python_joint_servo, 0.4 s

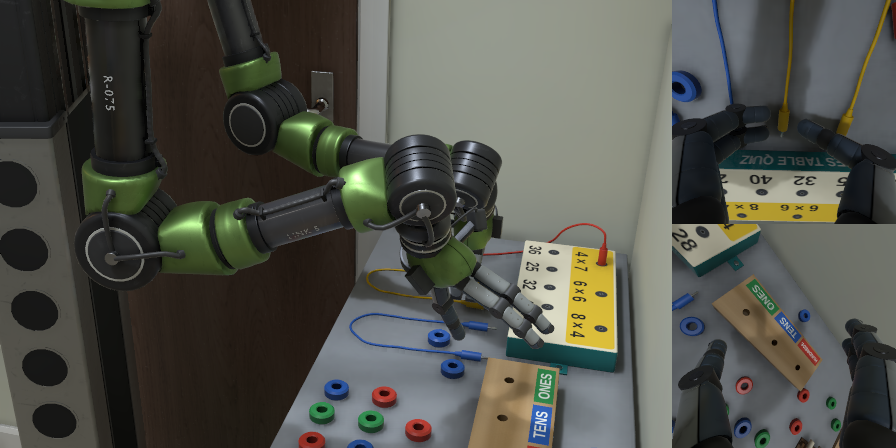R joints 8 -11 123 25 -104 40, 477 -231 142, 61 -9 -79, 50 -72 47, 126, tips 0 -75 146, 12 74 147, -12 74 147. L joints -31 11 81 141 100 98, 492 54 28, 0 0 -100, 32 95 0, 26, tips 0 22 129, 12 -21 131, -12 -22 130. Torso joints 695. Base. Camera 294 -1109 713, -1 90 -44, 100 1 0
right.servo_j([0.138, -0.193, 2.140, 0.439, -1.824, 0.695])
right.gripper.move(0.126)
right.move_thumb(0.000, -0.075, 0.146)
right.move_index(0.012, 0.074, 0.147)
right.move_middle(-0.012, 0.074, 0.147)
left.servo_j([-0.541, 0.191, 1.421, 2.454, 1.740, 1.712])
left.gripper.move(0.026)
left.move_thumb(0.000, 0.022, 0.129)
left.move_index(0.012, -0.021, 0.131)
left.move_middle(-0.012, -0.022, 0.130)
torso.move(0.695)
base.move(0.000, 0.000, 0.000)

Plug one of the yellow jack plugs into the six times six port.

left.servo_j([-0.542, 0.198, 1.338, 2.461, 1.680, 1.762])
left.move_thumb(0.000, 0.022, 0.130)
left.move_index(0.012, -0.021, 0.130)
left.move_middle(-0.012, -0.021, 0.130)
